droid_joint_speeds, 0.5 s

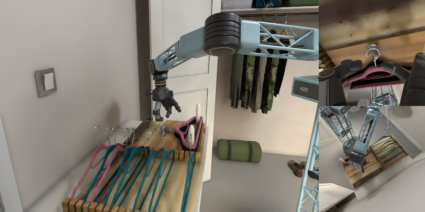R joints 1 81 -69 84 74 76 54, 641 -449 116, -8 9 -99, -70 -72 -1, 49, tips 0 -37 159, 30 119 162, 0 35 161, -30 124 157. Torso joints 635. Base. Camera 948 653 541, -23 -93 -30, -97 25 -1

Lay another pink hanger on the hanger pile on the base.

[-0.40, -0.28, -0.11, 0.34, 0.15, -0.17, -0.11, 0.64, 0.000, -0.002, 0.001, 0.000, 0.006, -0.006, 0.000, 0.001, 0.001, 0.000, 0.000, 0.000, -0.001, 0.000, 0.000, 0.000]
